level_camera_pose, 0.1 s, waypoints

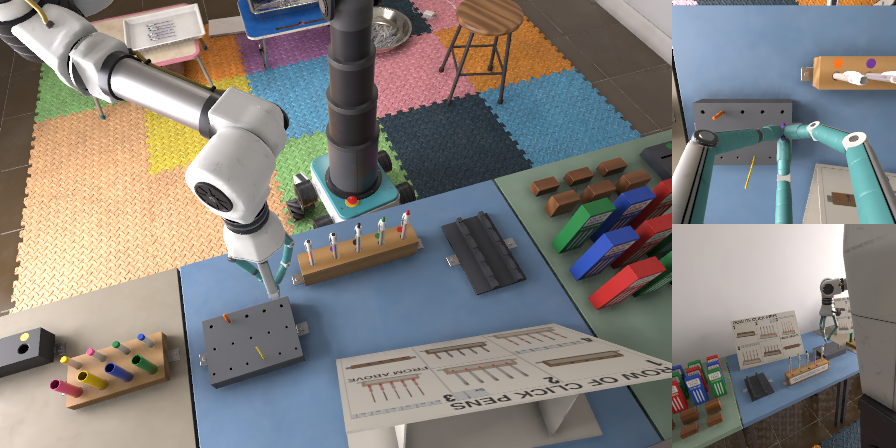R -135 656 301, 0 100 0, 97 0 -23, 2, tips 0 -8 199, 6 3 200, -7 4 199. Camera 1556, -4 84 54, 100 4 0
R466664325500600500597500477002t500500500i500500500m500500500

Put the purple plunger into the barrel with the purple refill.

R476649333500600499597500478000t500502500i496498499m504498499
